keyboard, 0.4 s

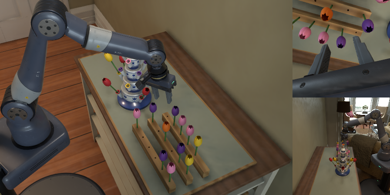R 62 817 829, 16 99 5, -83 11 54, 46. Base. Camera 1075, 0 70 71, 100 0 0

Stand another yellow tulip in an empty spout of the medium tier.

> d66 f20 s66 i2 q2 j3
